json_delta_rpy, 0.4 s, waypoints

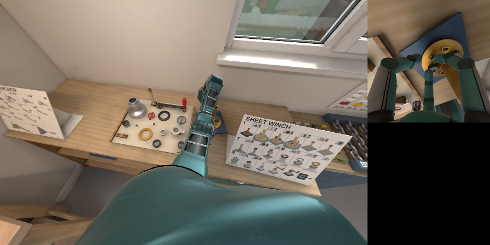R 548 -344 82, -15 -13 -98, -95 -24 18, 32, tips 0 -24 152, 20 12 152, -22 13 153. Base. Camera 97 -24 704, 53 -19 -83, -33 -94 0

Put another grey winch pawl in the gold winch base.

{"arm": {"position": {"x": 9.0, "y": 1.9, "z": 11.0}, "rotation": {"roll": 0.0, "pitch": 0.1, "yaw": 0.0}, "thumb": {"thumb_x": 0.0, "thumb_y": 0.1, "thumb_z": 0.0}, "index": {"index_x": 0.2, "index_y": -0.2, "index_z": 0.0}, "middle": {"middle_x": 1.2, "middle_y": -0.1, "middle_z": -0.5}}}
